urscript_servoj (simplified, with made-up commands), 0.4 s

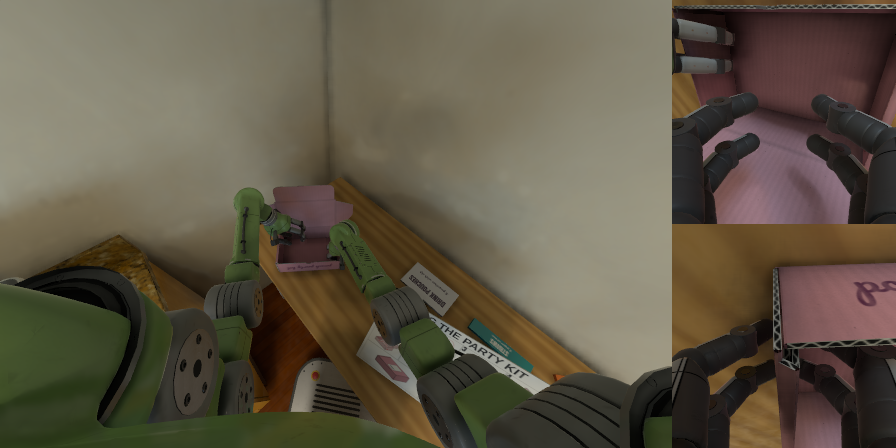R joints -30 15 36 28 19 -75 -51, 561 74 27, 23 9 -97, -23 97 4, 12, tips 19 -13 144, 18 15 145, -18 13 145, -18 -11 144. L joints 18 -9 66 36 61 -111 -59, 546 243 140, 17 -38 -91, -19 89 -41, 40, tips 18 28 147, 18 -28 146, -18 -28 146, -18 28 147. Torso joints 824. Base. Camera 106 13 862, 59 9 -81, 16 -99 0
right: servoj([-0.5312, 0.2630, 0.6197, 0.4804, 0.3259, -1.3091, -0.8846])
right: rq_move(231)
right: set_thumb([0.019, -0.013, 0.144])
right: set_index([0.018, 0.015, 0.145])
right: set_middle([-0.018, 0.013, 0.145])
right: set_ring([-0.018, -0.011, 0.144])
left: servoj([0.3223, -0.1520, 1.1554, 0.6352, 1.0580, -1.9329, -1.0235])
left: rq_move(175)
left: set_thumb([0.018, 0.028, 0.147])
left: set_index([0.018, -0.028, 0.146])
left: set_middle([-0.018, -0.028, 0.146])
left: set_ring([-0.018, 0.028, 0.147])
set_torso([0.824])
set_base([0.000, 0.000, 0.0000])

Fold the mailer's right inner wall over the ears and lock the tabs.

right: servoj([-0.5310, 0.2662, 0.6165, 0.4781, 0.3264, -1.3076, -0.8856])
right: rq_move(233)
right: set_thumb([0.019, -0.011, 0.143])
right: set_index([0.018, 0.014, 0.144])
right: set_middle([-0.018, 0.007, 0.142])
right: set_ring([-0.018, -0.006, 0.142])
left: servoj([0.2824, 0.0272, 1.0040, 0.4931, 1.2694, -1.8057, -1.0223])
left: set_index([0.018, -0.029, 0.146])
left: set_ring([-0.018, 0.029, 0.147])
set_base([0.000, 0.000, 0.0001])
